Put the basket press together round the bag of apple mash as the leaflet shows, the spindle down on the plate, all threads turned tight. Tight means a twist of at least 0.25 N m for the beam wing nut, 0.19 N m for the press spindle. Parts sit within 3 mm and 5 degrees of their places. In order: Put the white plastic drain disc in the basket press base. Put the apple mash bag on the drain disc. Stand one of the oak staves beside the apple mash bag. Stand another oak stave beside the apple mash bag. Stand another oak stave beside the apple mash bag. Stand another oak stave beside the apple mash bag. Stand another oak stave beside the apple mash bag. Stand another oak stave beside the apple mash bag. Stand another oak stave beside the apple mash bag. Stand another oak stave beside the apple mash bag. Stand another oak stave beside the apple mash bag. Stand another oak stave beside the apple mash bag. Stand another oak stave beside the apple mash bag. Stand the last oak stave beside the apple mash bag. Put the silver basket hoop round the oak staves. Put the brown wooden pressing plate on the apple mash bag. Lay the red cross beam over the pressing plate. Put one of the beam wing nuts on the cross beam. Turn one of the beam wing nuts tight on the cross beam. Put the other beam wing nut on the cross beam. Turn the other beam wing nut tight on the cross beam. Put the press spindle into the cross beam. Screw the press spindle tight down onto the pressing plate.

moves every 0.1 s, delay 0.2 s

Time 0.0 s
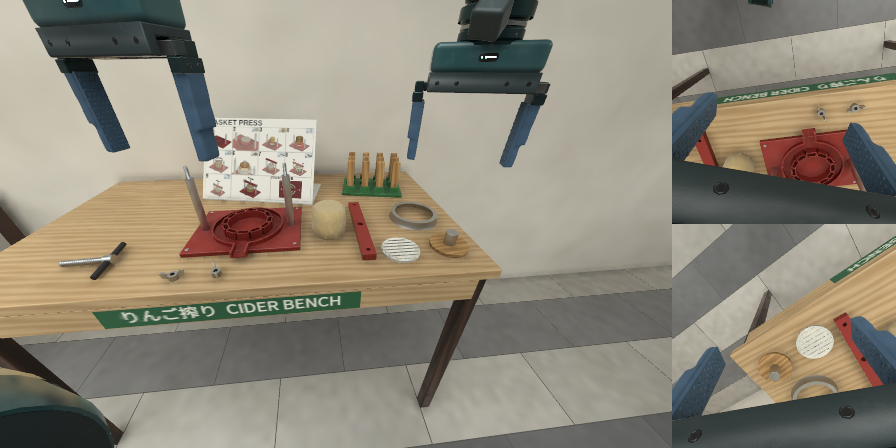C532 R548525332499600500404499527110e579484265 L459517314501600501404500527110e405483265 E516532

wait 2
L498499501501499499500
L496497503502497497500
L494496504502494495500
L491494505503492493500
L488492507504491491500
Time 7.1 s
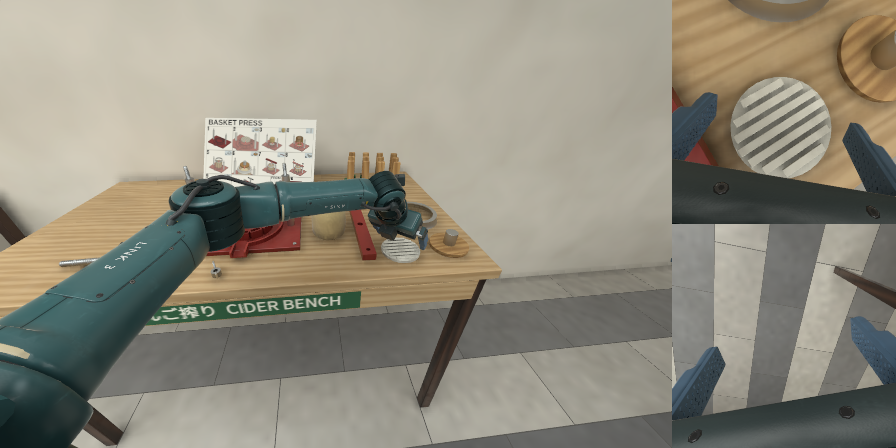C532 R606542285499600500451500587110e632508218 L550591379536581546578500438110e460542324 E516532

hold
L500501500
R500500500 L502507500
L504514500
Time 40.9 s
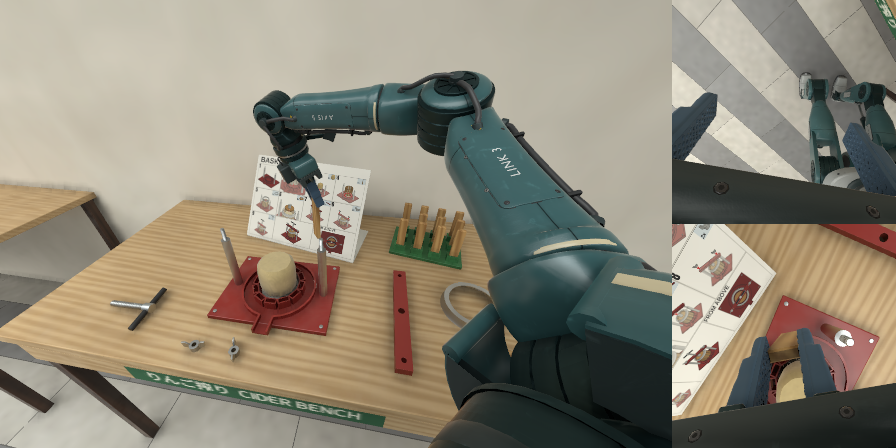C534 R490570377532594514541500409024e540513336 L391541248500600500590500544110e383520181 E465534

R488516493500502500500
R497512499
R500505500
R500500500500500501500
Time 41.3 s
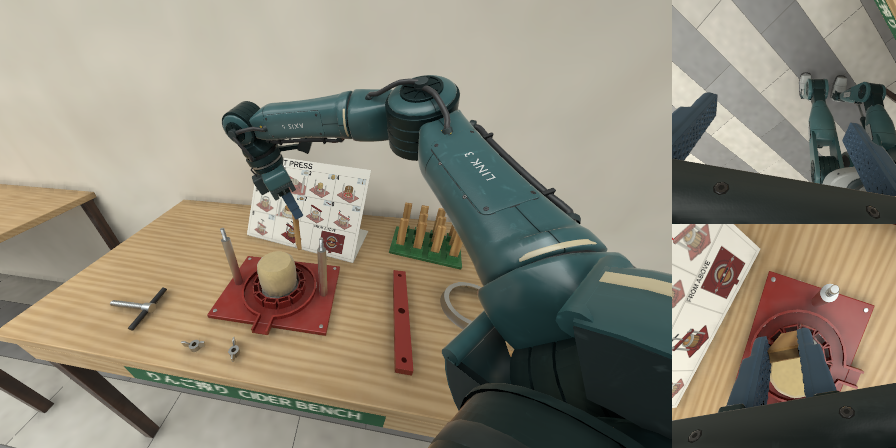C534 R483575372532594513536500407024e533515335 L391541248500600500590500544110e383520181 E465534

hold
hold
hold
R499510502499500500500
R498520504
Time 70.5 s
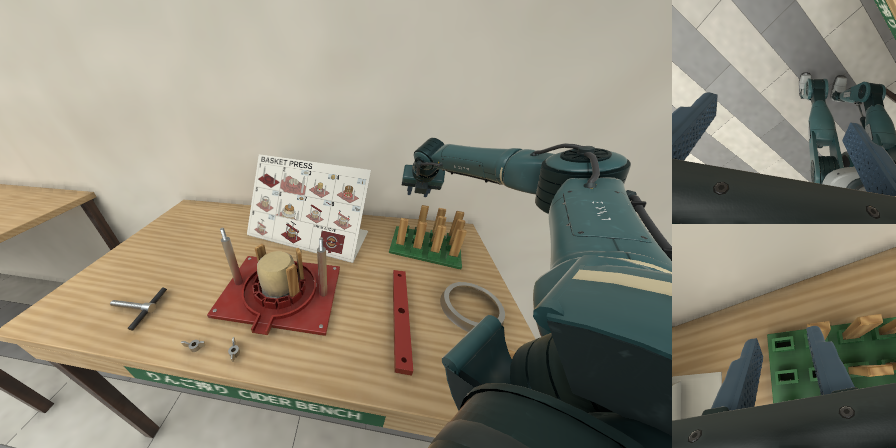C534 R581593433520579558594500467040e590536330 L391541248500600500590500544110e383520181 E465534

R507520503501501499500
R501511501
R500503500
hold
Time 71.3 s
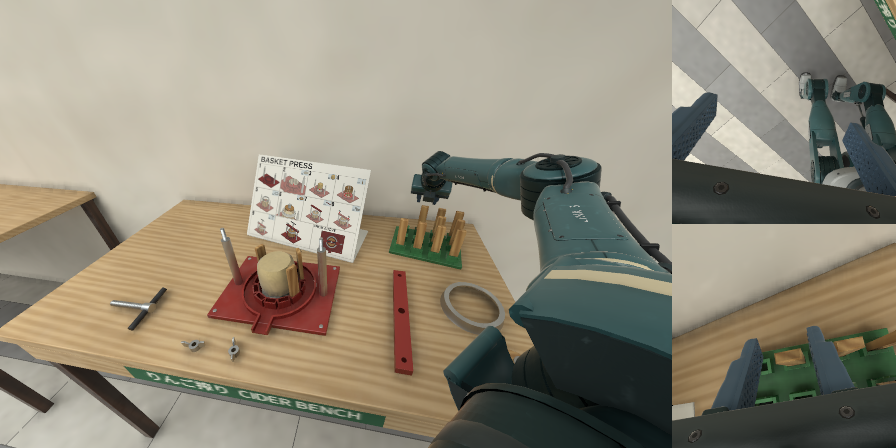C534 R585601434522579558594500465040e588539331 L391541248500600500590500544110e383520181 E465534

R500517500
R500510500
R500503500
hold
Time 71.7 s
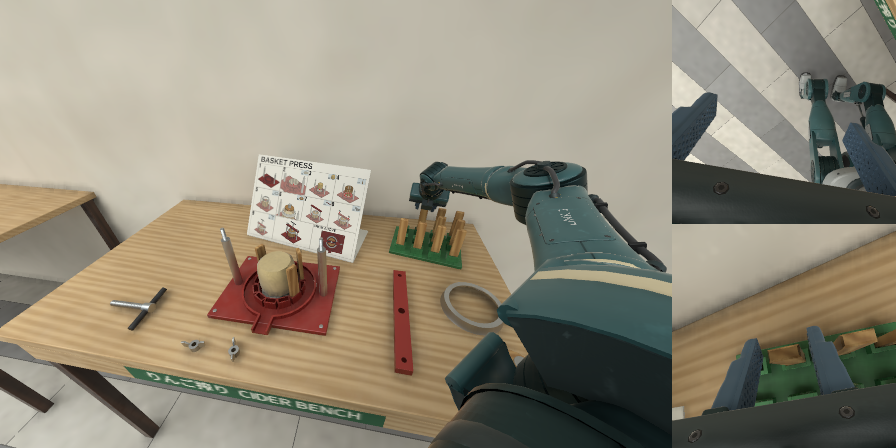C534 R585608434522579558593501464040e586541332 L391541248500600500590500544110e383520181 E465534

R500500500499500500472
R500500500
hold
hold
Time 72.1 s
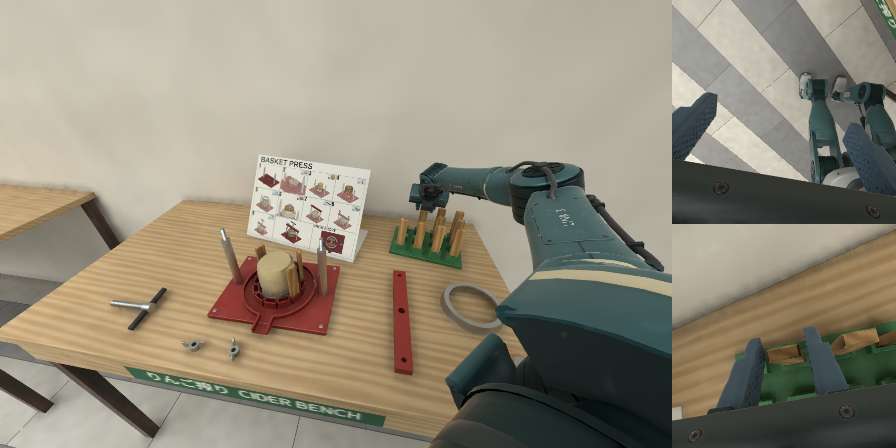C534 R585608434522579557593500464026e585541333 L391541248500600500590500544110e383520181 E465534

hold
hold
R500498500
R500487500
R499474500500499500500
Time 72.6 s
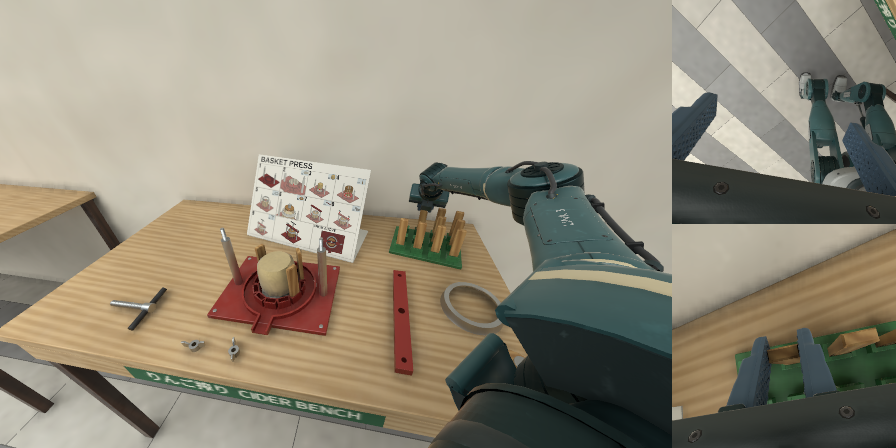C534 R585607434522579557593500464024e586541332 L391541248500600500590500544110e383520181 E465534

R497462498500498500500
R493454496500497500500
R483452492500493500500
R472456487500490500500
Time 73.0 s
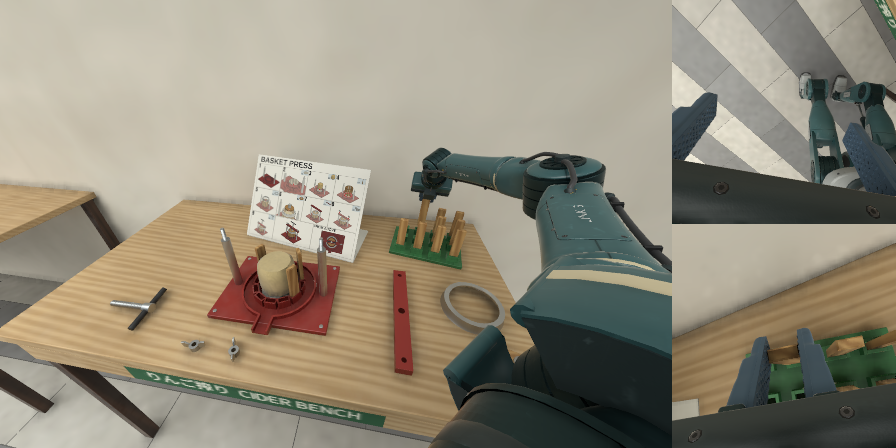C534 R582590433519579558595500468024e590537330 L391541248500600500590500544110e383520181 E465534

R463464482500486500500e514490489
R456473479500483500500e512492490
R454482478500482500500
R454489478500481500500
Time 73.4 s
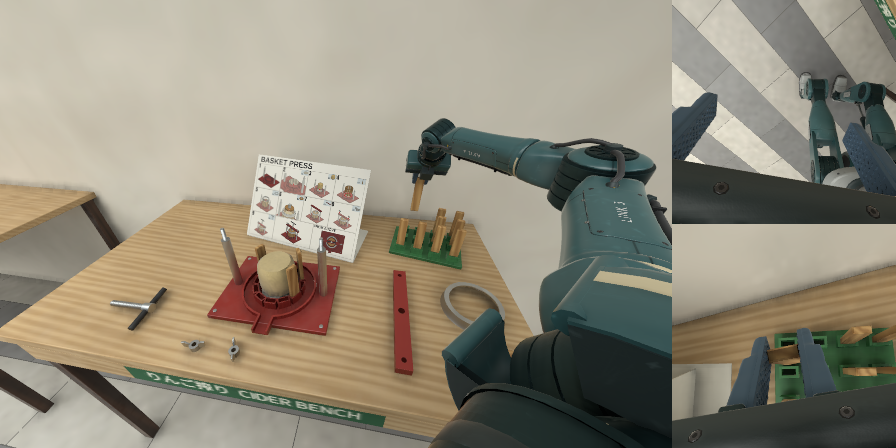C534 R568576426508579561599500486024e596533325 L391541248500600500590500544110e383520181 E465534

R456493478500480500500
R458494479499480500500
R460494480499480500500
R460494480500480500500
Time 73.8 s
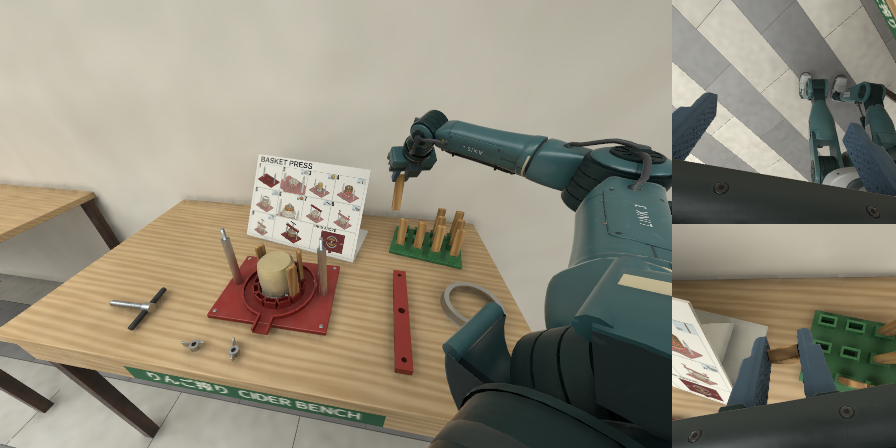C534 R547572416489579560598500518024e598533324 L391541248500600500590500544110e383520181 E465534

R462495480500481500500
R463495481500481500500
R463495481500480500500e495493503
R464494481500480501500e495493503
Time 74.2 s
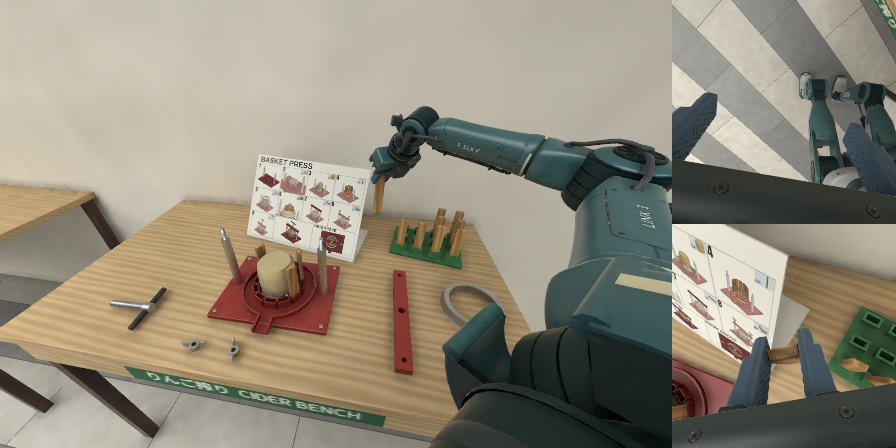C534 R533570409474579556591499543024e598533324 L391541248500600500590500544110e383520181 E465534

R465493481500481501500
R465495481499481500500
R465495480499480500500
R465494480500480500500
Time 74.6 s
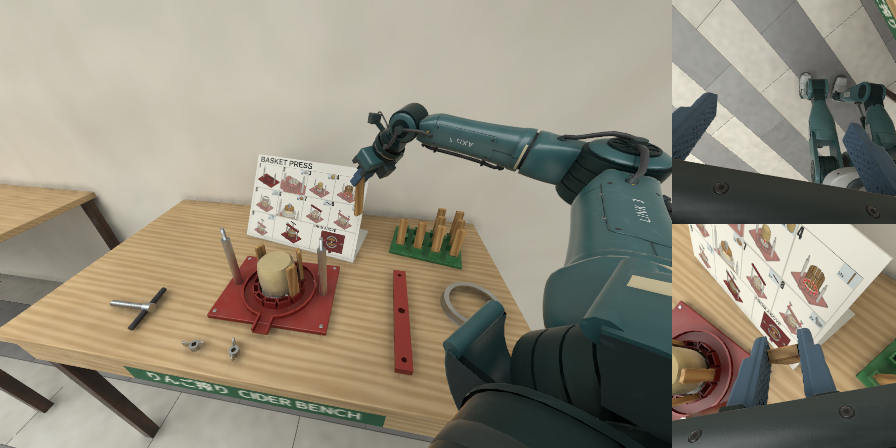C534 R517567400459579546574500567024e595530326 L391541248500600500590500544110e383520181 E465534

R465494480500481500500
R465495480500481500500
R465495480500481500500
R466494480500481500500
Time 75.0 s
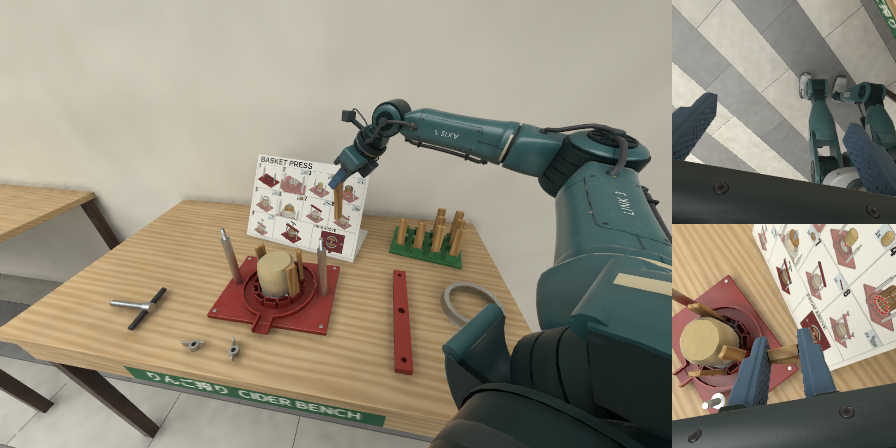C534 R500564391447579530549500587024e590528329 L391541248500600500590500544110e383520181 E465534

R465494479500481500500e479493510
R464494479500480500500e478492509
R463493478500480501500
R463494477500481501500
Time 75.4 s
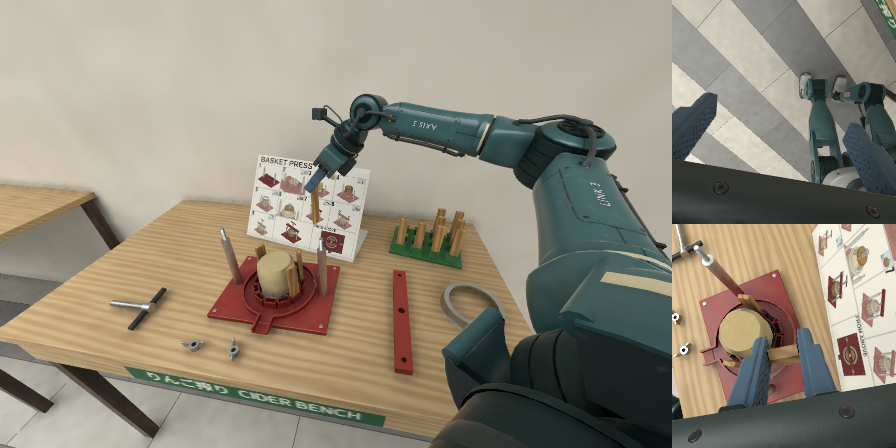C534 R486562383441579516525499597024e581526333 L391541248500600500590500544110e383520181 E465534

R461494476500481500500
R460496476500481500500
R457501475500481500500
R457509475500482500500
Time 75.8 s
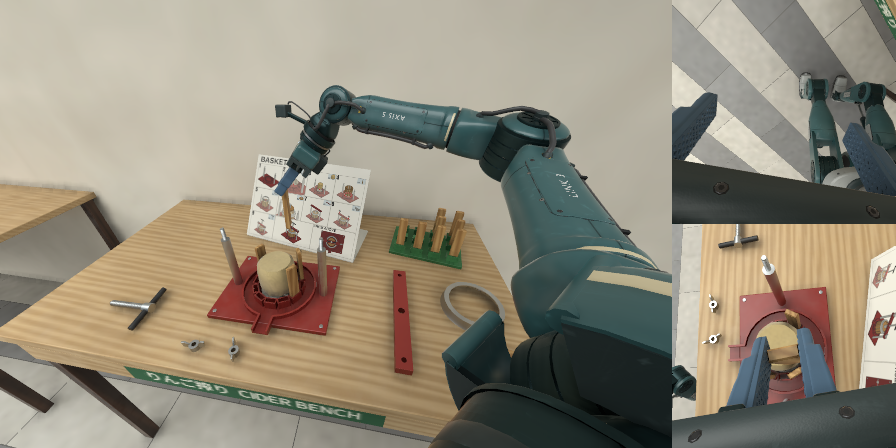C534 R469560373439579498496500600024e568525337 L391541248500600500590500544110e383520181 E465534

R460522476500484501500e464508507
R467536480500486501500e470513505
R478546487500490500500
R488552493500494500500
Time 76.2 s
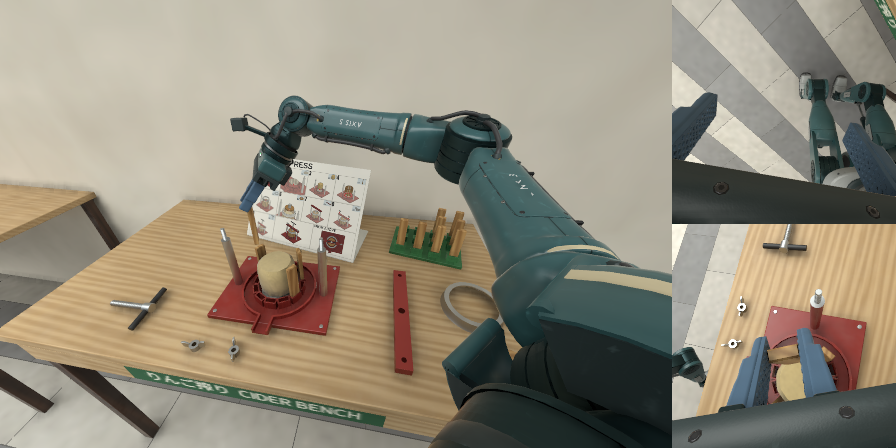C534 R452569363441579483472499596024e553528340 L391541248500600500590500544110e383520181 E465534

R495554497500497501500
R499552499500498501500
R500542500500499500500
R500529500
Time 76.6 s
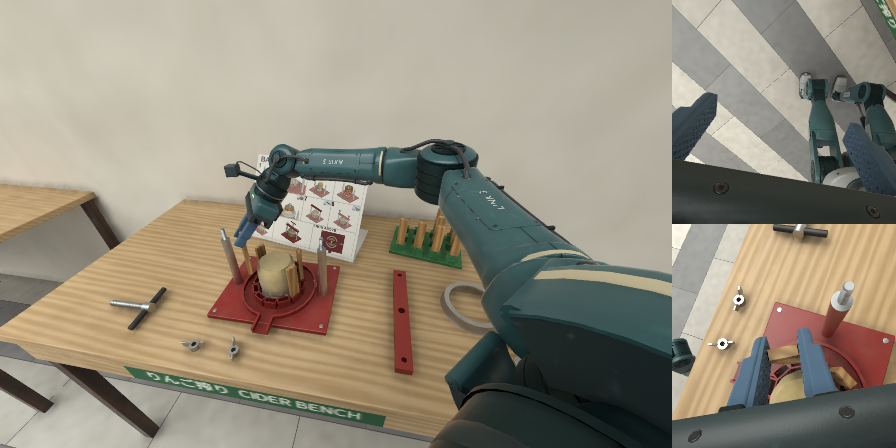C534 R449594361442579478465500594024e548539341 L391541248500600500590500544110e383519181 E465534

R500515500
hold
hold
hold
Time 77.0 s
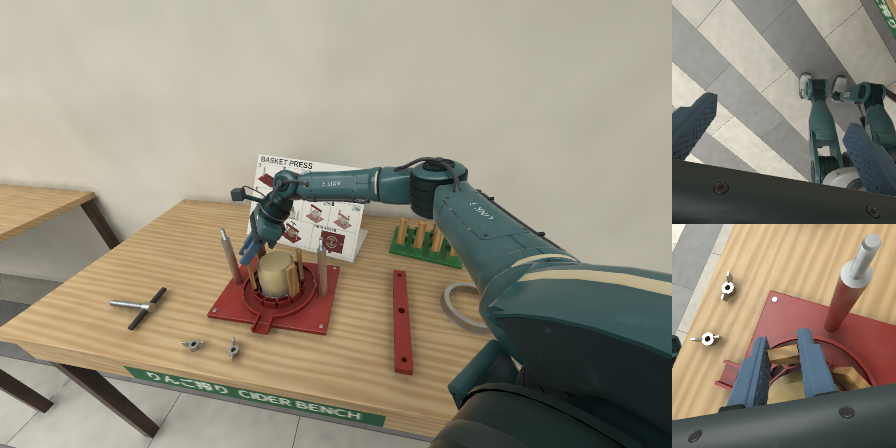C534 R449599361442579479465500594024e548543341 L391541248500600500590500544110e383519181 E465534

R500501500
R501503500500500499500
R501505500
R500505500499500499500
R500505500
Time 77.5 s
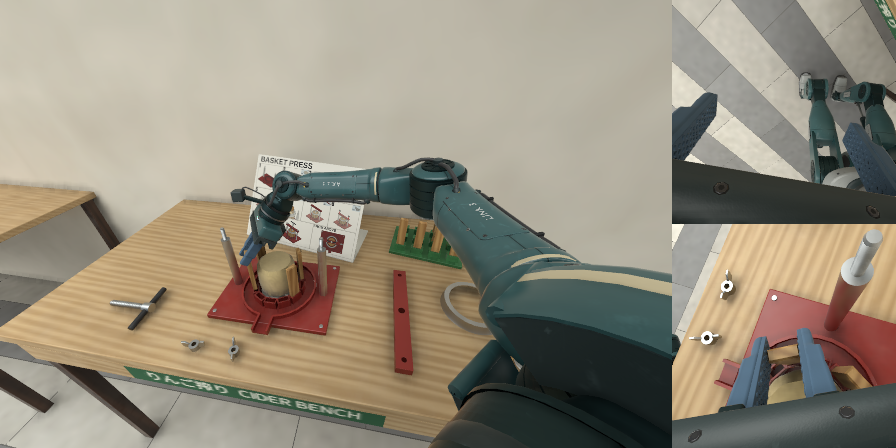C534 R449601361443579479465500594024e547543341 L391541248500600500590500544110e383519181 E465534

R500505500
R500505500
R500505500
R500505500
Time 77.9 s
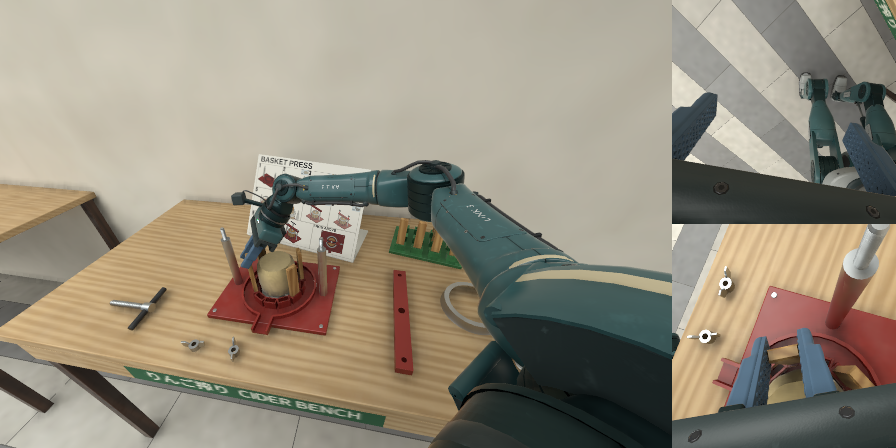C534 R449603361443579478465501594024e547545341 L391541248500600500590500544110e383519181 E465534

R500505500
R500505500
R500505500
R500505500
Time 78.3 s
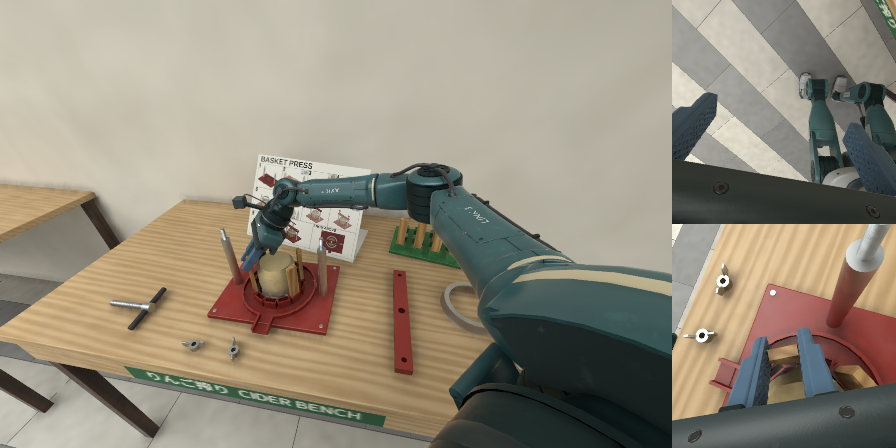C534 R449605361443579478465501594024e546546341 L391541248500600500590500544110e383519181 E465534

R500505500
R500504500
hold
hold
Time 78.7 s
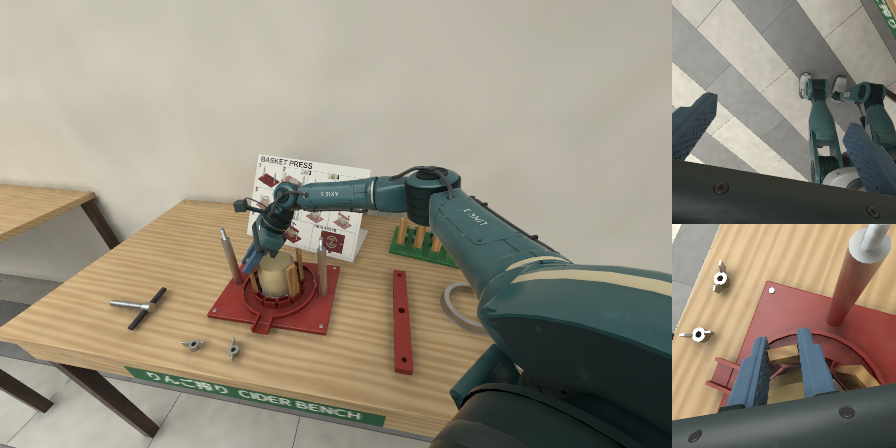C534 R449607361443579478465501594024e546547341 L391541248500600500590500544110e383520181 E465534

R500500500500500500513
hold
hold
hold
R500498500
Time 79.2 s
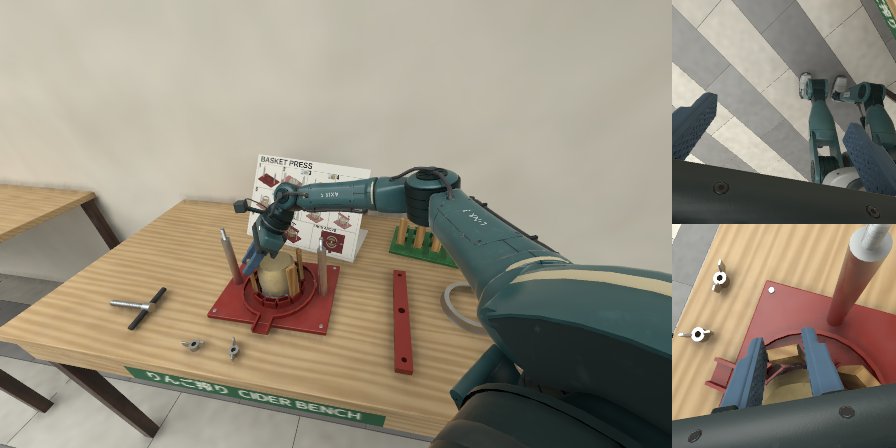C534 R449607361443579478465501594037e546547341 L391541248500600500590500544110e383519181 E465534

R500488500e500491501
R502476501500501500500e504483501
R509465505500504500500e515480501
R520461510500507500503
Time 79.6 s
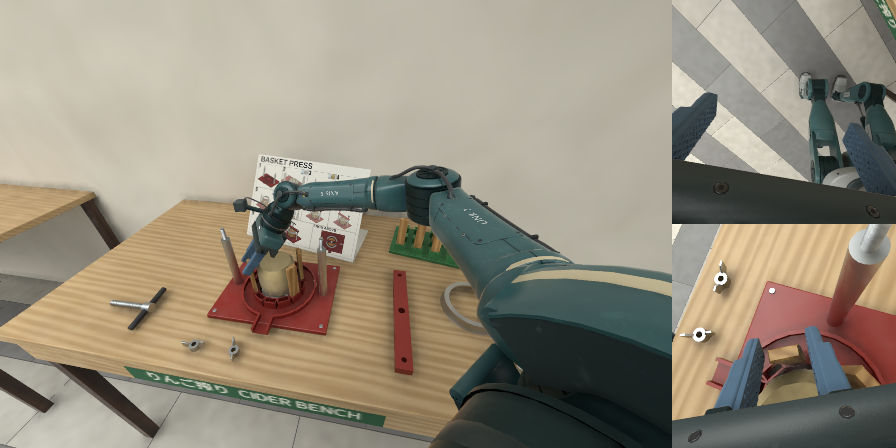C534 R449603361443579478465501594037e547543341 L391541248500600500590500544110e383519181 E465534

R534467516500511500500
R544479522500516500500
R550490526500519500500
R552497527500521500500
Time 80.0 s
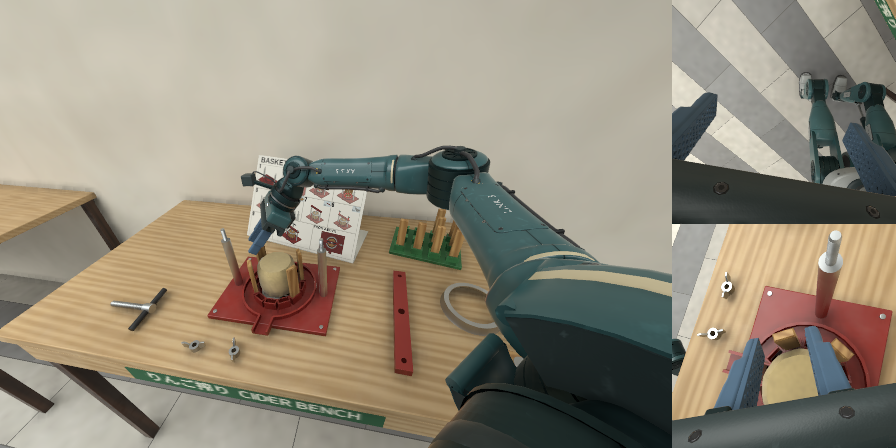C534 R460590366441579486478500598037e562537340 L391542248500600500590500544110e383520181 E465534

R553501527500523500500
R553503527500525500500e540496484
R553502527500526500500
R553502527500527500500
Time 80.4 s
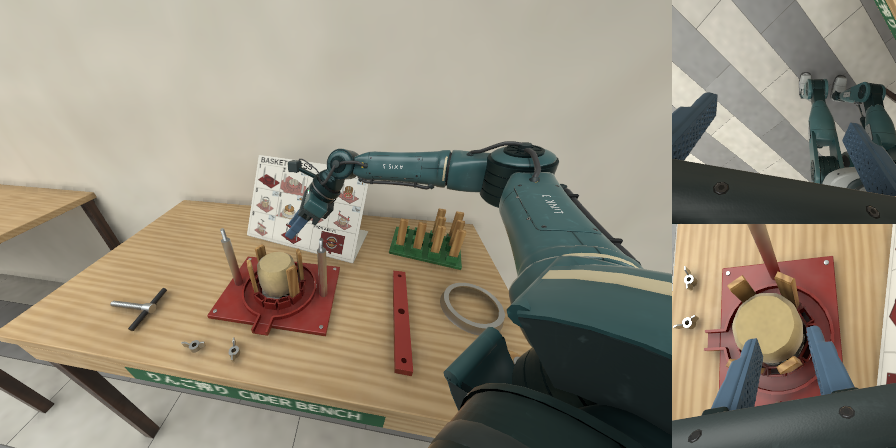C534 R483589378439579507511500599040e582535334 L391542248500600500590500544110e383520181 E465534

R554503528500528500500
R555503528500528500500
R555503528500529499500
R556503527500529499500
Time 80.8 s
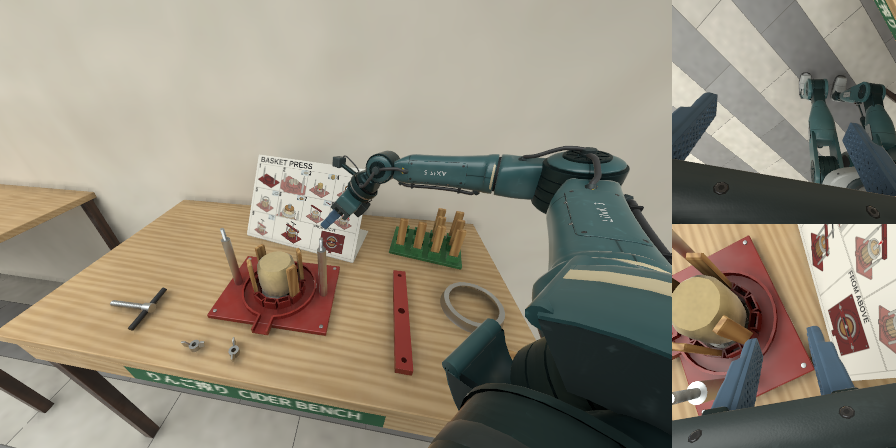C534 R509589391448579533554500584040e595536326 L391541248500600500590500544110e383520181 E465534

R557502527500530500500
R557502527500530500500
R557503526500529500500
R557503526500528500500
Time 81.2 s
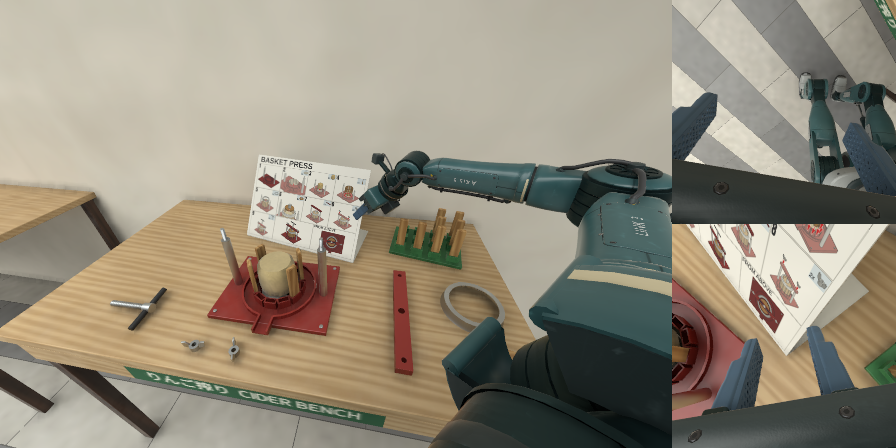C534 R531590401465579550582501557040e603539320 L391541248500600500590500544110e383520181 E465534

R557503526500528499500
R557502525500527499500
R557502524501526500500
R556503523501524500500e496496503 Le500500501
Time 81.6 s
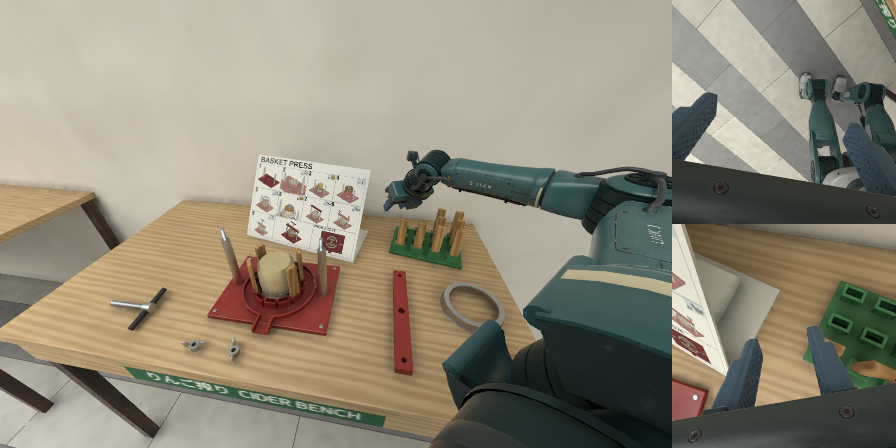C534 R556592412488579560598500519040e605540318 L391541248500600500590500544110e383520181 E465534

R555504523500522500500
R555503524500521499500
R553508521500518499500
R547509519501515500500
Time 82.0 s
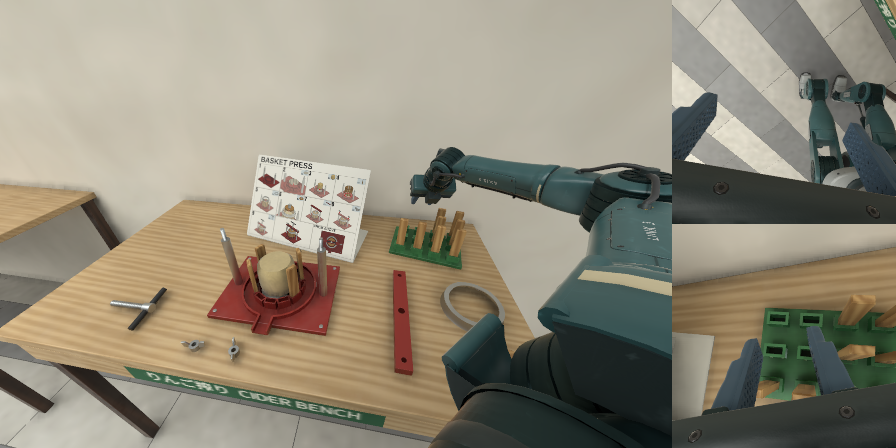C534 R580593422510579560599501484040e602539321 L391541248500600500590500544110e383520181 E465534

R531514513500510500500
R514516507
R504511503500501499500
hold
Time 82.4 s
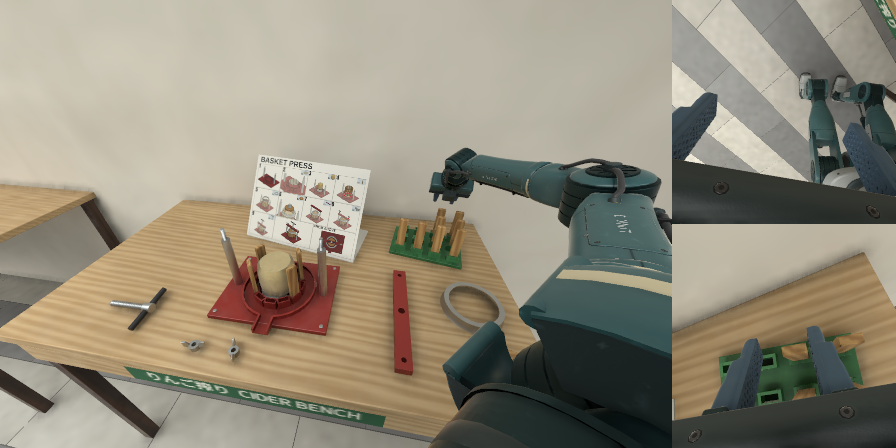C534 R597598429521579557594500465040e597539325 L391541248500600500590500544110e383520181 E465534

hold
hold
R499509500
R499517499
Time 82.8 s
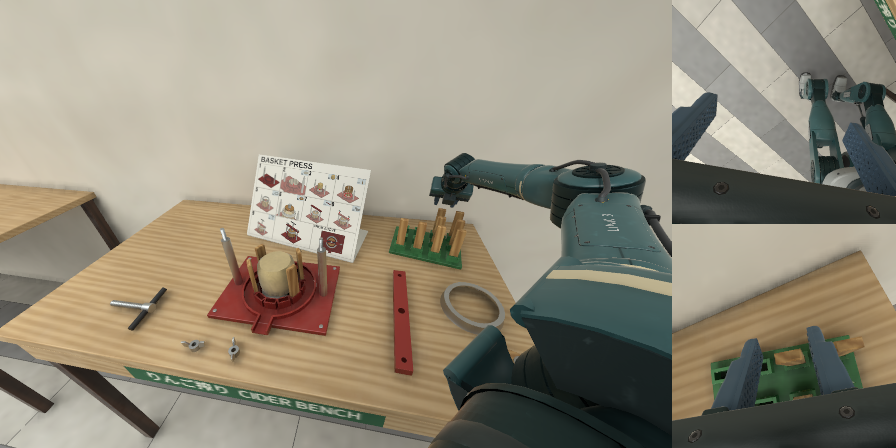C534 R598600429522579557593500464040e597540325 L391541248500600500590500544110e383520181 E465534

R499520499500499500500
R500518500
R500511500
hold
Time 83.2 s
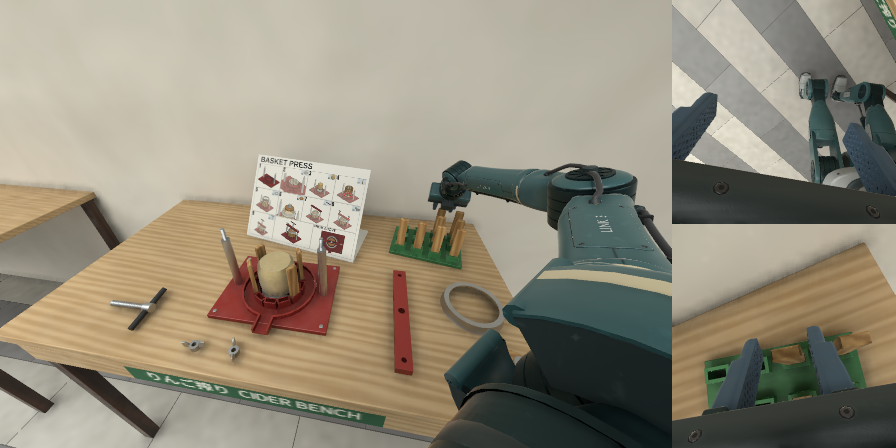C534 R598606429522579558594500465040e595542326 L391541248500600500590500544110e383520181 E465534

hold
R500499500500500500472
hold
R500500500
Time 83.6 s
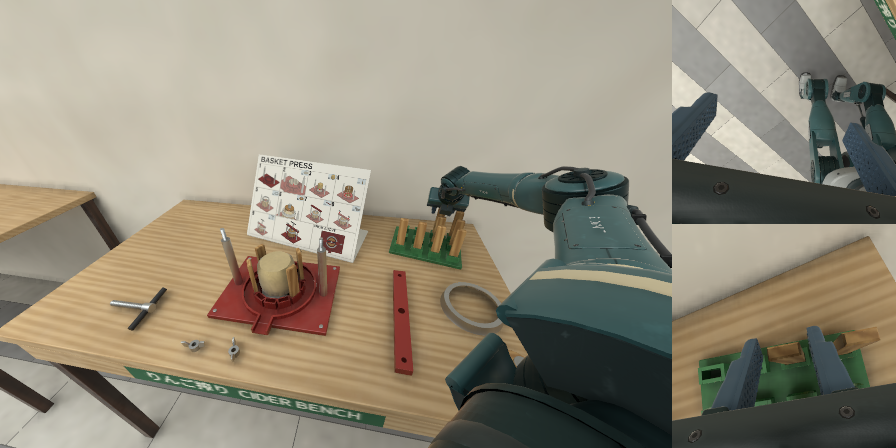C534 R598608429522579558594500465040e595542327 L391541248500600500590500544110e383520181 E465534

hold
hold
hold
R500498500
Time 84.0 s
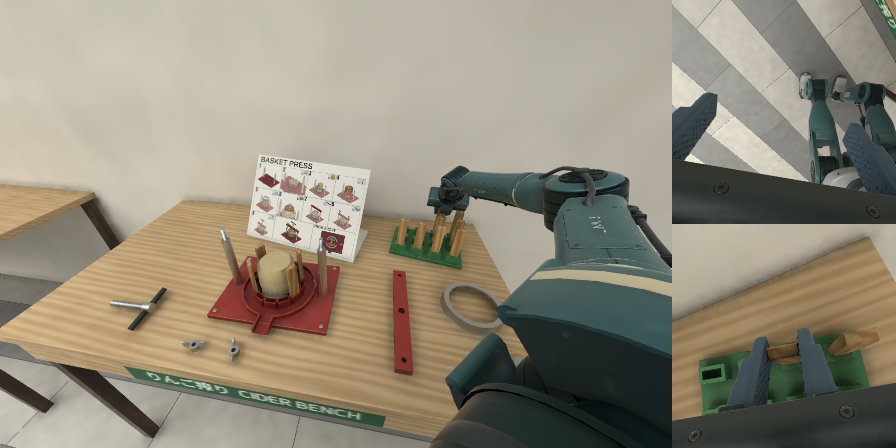C534 R598608429522579558594500465024e595542327 L391541248500600500590500544110e383520181 E465534

R500488500
R500475500
R500462500
R500453500
R499448500
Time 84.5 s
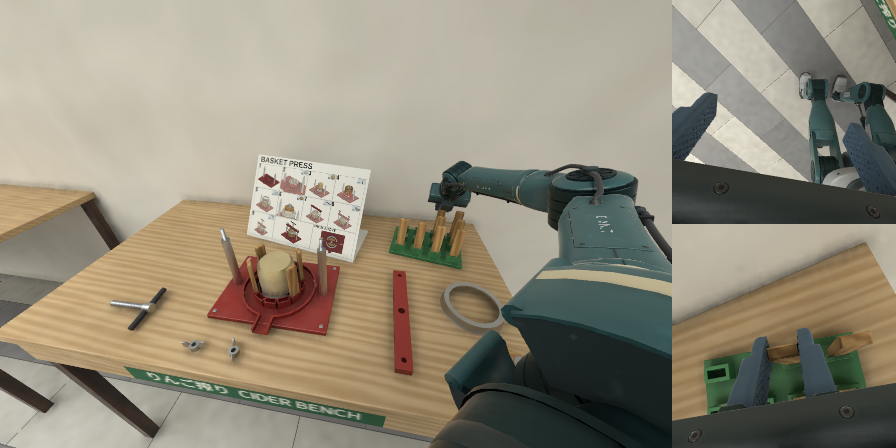C534 R598601429522579558594500465024e597540325 L391541248500600500590500544110e383520181 E465534

R496446499
R488448496e501487497
R479452492500499500500e501487497
R466465488
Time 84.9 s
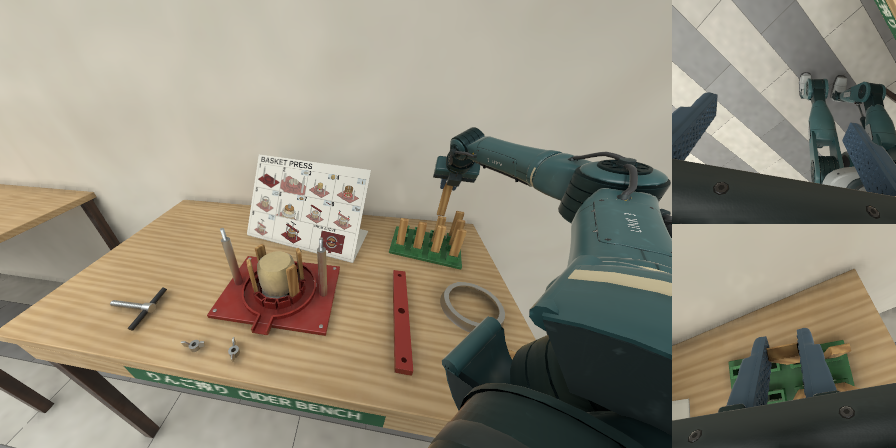C534 R596578428521579558594500465024e599535323 L391541248500600500590500544110e383520181 E465534

R455480485500499500500
R449495483500498500500
R449505482500498500500
R449511482500498500500
